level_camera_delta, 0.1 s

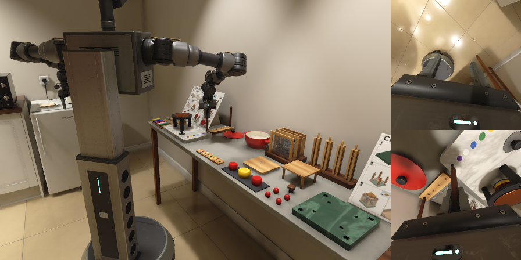R 78 446 1535, -1 94 34, -100 0 -3, 15. L -870 395 1608, 0 100 0, 51 0 86, 68. Base. Camera 587, 0 33 94, 100 0 0

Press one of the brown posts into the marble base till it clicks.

R499504499500500500485 L500500500 B500500500
